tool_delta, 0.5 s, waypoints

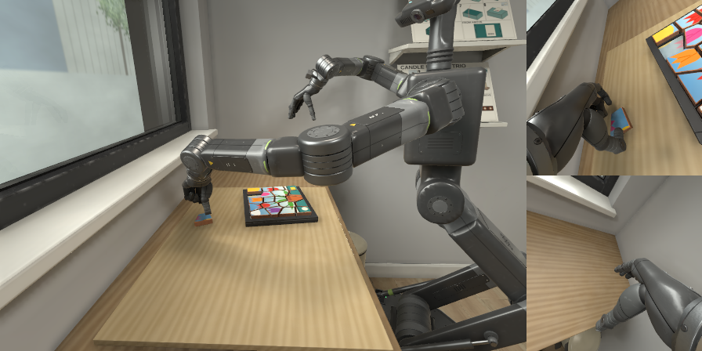R 161 140 1235, 0 100 1, -76 0 65, 96, tips 15 -12 123, 21 106 124, 4 106 125, -13 107 122, -28 104 102. L -178 350 765, 0 100 1, 35 1 -94, 32, tips 16 -15 108, 16 -79 109, 6 -44 74, -10 -40 66, -21 -39 59. Base. Camera 395, -1 31 95, 100 3 0

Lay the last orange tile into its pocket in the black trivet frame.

R500500500t500499500 L493501508500499498501t499500500i500500500m500500500r500500500l500500499 B500500500
